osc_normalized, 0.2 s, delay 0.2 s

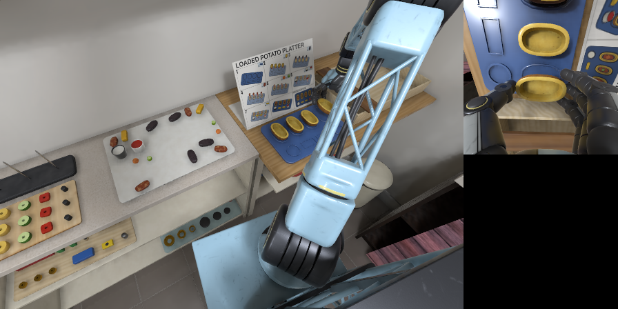R 568 -503 78, 0 0 -100, 99 14 0, 93, tips 0 -59 176, 30 45 178, 0 58 178, -30 45 178. Camera 8 178 761, 54 -20 -82, -35 -94 0

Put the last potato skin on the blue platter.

[0.005, 0.010, -0.071, 0.000, 0.000, 0.013, -0.02, 0.000, 0.000, 0.000, 0.000, 0.000, 0.000, 0.000, 0.000, 0.000, 0.000, 0.000, 0.000]
